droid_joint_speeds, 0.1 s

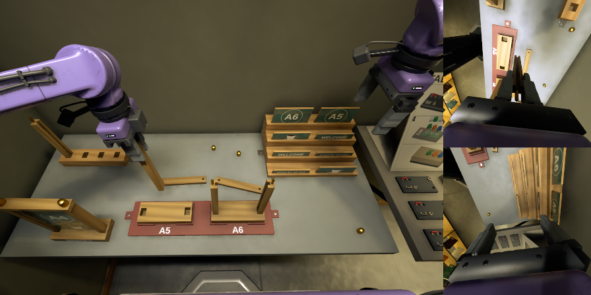R joints 156 58 33 103 86 106 -95, 468 -346 302, 0 0 -100, 100 0 0, 94. L joints 124 57 65 119 -34 -100 -3, 416 189 232, -8 -10 -99, 100 -1 -8, 22. Torso joints 729. Head -1 54. Camera 123 -1 655, 58 -1 -81, -2 -100 0

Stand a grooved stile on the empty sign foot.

[0.00, 0.00, 0.00, 0.00, 0.00, 0.00, 0.00, 0.00, -0.04, -0.27, 0.03, 0.21, -0.12, 0.40, 0.21, 1.00, 0.000, 0.00, 0.00]
